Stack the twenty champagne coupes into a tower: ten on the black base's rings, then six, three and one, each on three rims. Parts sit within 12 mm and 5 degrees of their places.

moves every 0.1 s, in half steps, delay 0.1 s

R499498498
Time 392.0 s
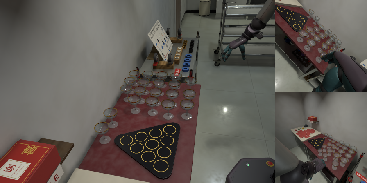C533 R639666575500600500400500503096t515488623i521606624m504606625r487607622l472604602e682537540

hold
Ri501500500r500489501l500498501
Ri502500500m501500500r500458494l502476507
R501500498m502500500r502436467l506446496
Rm502500500r503448447l507438468
Ri501500500r502476454l504461454
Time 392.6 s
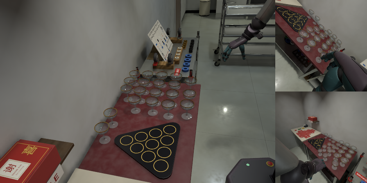C533 R639666575500600500400500503096t515488623i523605624m505606625r488565615l474579609e682537540

Rr501496475l502487462
Rr500500493l500501483
hold
R498498499r500500498
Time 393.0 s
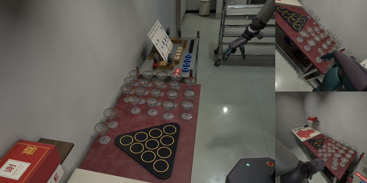C533 R639666575500600500400500503096t515488623i524605624m506606625r490540568l478539562e682537540

R492498500502500501500l501500499
R482494501505502503500
R468492503507504504500
R454488505510506506500e495496495
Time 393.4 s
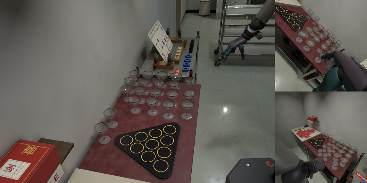C533 R637666575499600501400499503096t515488623i524605624m506606625r490540566l479539560e682537540

R441486504512508507500e491494496
R432482502515510508500e490494494
R424480496516510506500e490492494
R421480491516510504500e490492493
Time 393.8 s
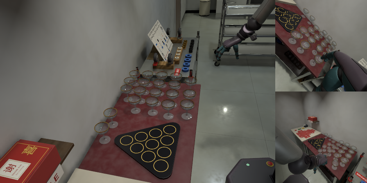C533 R627664577496600508400495508096t515488623i524605624m506606625r490540566l479539560e680536540

R419482479513510501500e488492493
R419484464510508497500
R418486446507504494500e484494494
R417490426505496488500e480496495
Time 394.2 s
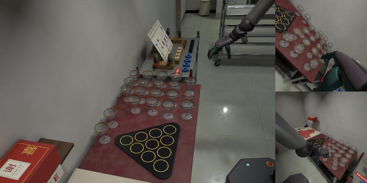C533 R614661574496599515401494513096t515488623i524605624m506606625r490540566l479539560e678535538

R416492401501486483500e475498499
R413494375498472480500
R409492347494456479500e460506507
R410490326492442479500e456514512
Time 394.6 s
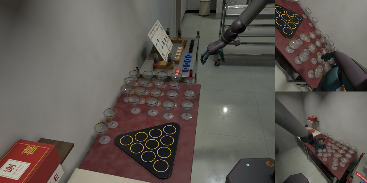C533 R600660558504599516400503504096t515488623i524605624m506606625r490540566l479539560e674534538

R416486312491430482500e457520516
R427478306487424485500e452524515
R440472307487420491500e452524513
R454464312484420496500e452524513
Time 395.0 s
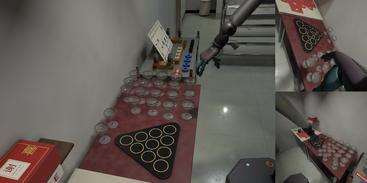C533 R588658532509599515405513471096t515488623i524605624m506606625r490540566l479539560e666536539

R466460320484422500500e454524513
R479458336482428503500e460522511
R490458353483436505500e463522508
R499460376483444505500e469520507
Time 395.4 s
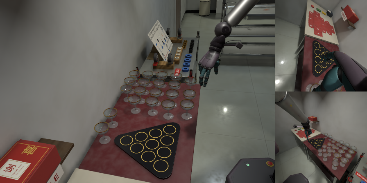C533 R580651498505600509431509429096t515488623i524605624m506606625r490540566l479539560e658539541

R503464399485454504500e474516505
R504472424488464503500e479514506
R504480449493476504500e487510504
R503488472e493506504
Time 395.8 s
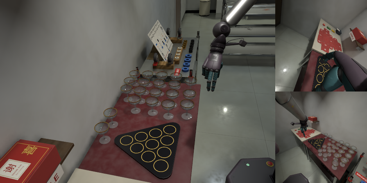C533 R580646481501600502451502413096t515488623i524605624m506606625r490540566l479539560e653542541

Re499504502
R503498497498500501500
R502500499
hold
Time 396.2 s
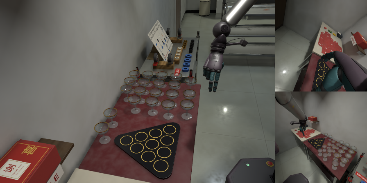C533 R580645479500600500455500411096t515488623i524605624m506606625r490540566l479539560e652542541

hold
R502500499
R502506499e499506498
R502518499e499518498
R502534499e499532498
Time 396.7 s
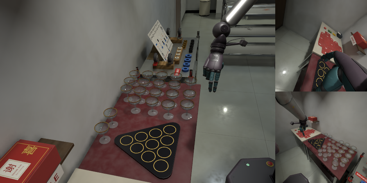C533 R580645479500600500454500411096t515488623i524605624m506606625r490540566l479539560e652543542

R502548499e498546501
R502560499e494556502
R504564499e494560502
R504560499e496558501
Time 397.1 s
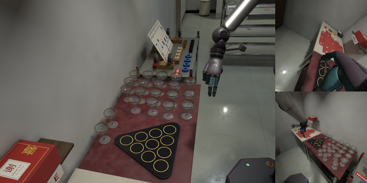C533 R580652479500600500454500411096t515488623i524605624m506606625r490540566l479539560e652549542

R504556499e498556501
R502550499e500552500
R502552499e500552500
R502550499e502552499
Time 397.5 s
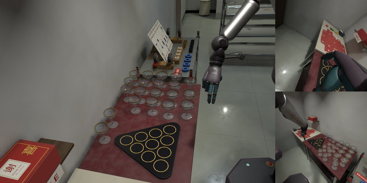C533 R580662479500600500454500411096t515488623i524605624m506606625r490540566l479539560e651559542

R502552499e502554499
R502552499e502554499
R502552499e502554499
R502554499e500556500
